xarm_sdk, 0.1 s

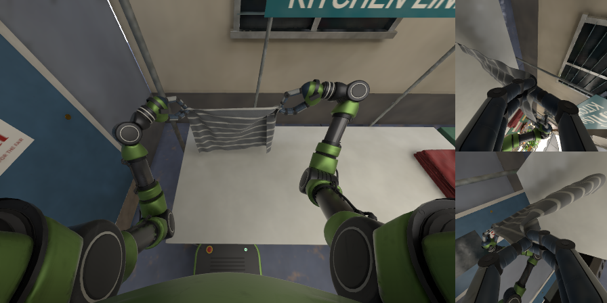R 609 -225 1181, 1 78 -62, -33 -58 -74, 0, tips 0 -8 143, 12 2 146, -12 1 145. L 610 178 1180, 65 -57 -50, 52 -14 84, 0, tips 0 4 145, 12 -3 147, -12 -5 149. Base. Head 0 55. Camera 107 -1 1593, 57 0 -82, 0 -100 0
right.set_servo_cartesian([608.8, -224.6, 1180.9, -130.0, 14.9, -12.6])
right.set_gripper_position(0)
right.move_thumb(0.0, -8.3, 143.5)
right.move_index(11.5, 2.1, 145.9)
right.move_middle(-11.5, 1.3, 145.2)
left.set_servo_cartesian([610.2, 178.4, 1180.4, 120.8, 12.1, 55.8])
left.set_gripper_position(0)
left.move_thumb(0.0, 4.2, 145.1)
left.move_index(11.5, -2.5, 146.6)
left.move_middle(-11.5, -4.6, 148.7)
base.move(0.0, 0.0, 0.0)
head.move(0.0, 55.0)

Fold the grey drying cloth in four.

right.set_servo_cartesian([608.8, -224.7, 1181.0, -130.0, 14.9, -12.6])
right.move_thumb(0.0, 20.2, 125.4)
right.move_index(11.5, -21.7, 131.2)
right.move_middle(-11.5, -21.5, 131.3)
left.set_servo_cartesian([610.2, 178.5, 1180.5, 120.7, 12.1, 55.8])
left.move_thumb(0.0, -11.4, 137.1)
left.move_index(11.5, 9.0, 141.0)
left.move_middle(-11.5, 11.9, 140.7)
base.move(0.1, 0.0, 0.0)
head.move(0.0, 54.8)
